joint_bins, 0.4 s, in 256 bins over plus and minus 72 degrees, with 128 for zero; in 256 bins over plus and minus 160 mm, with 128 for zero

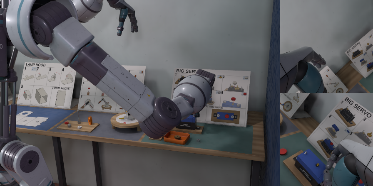R joints 29 42 -11 84 60 -64 -28, 693 -444 81, -2 1 -100, 88 48 -1, 2, tips 23 41 132, 27 73 135, 9 54 85. L joints 85 15 -58 109 43 -113 69, 636 -95 513, 0 0 -100, -100 0 0, 119, tips 21 14 152, 30 -130 154, 6 -130 154. Torso joints 553. Base. Camera -727 -1016 704, 80 51 -31, 52 -85 -5

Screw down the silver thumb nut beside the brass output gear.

120 112 138 144 64 115 206 0 128 128 128 128 128 128 128 128 129 128 128 128 128 128 128 128 255 128 128 128 128 128 128 128 128 128 128 128 128 128
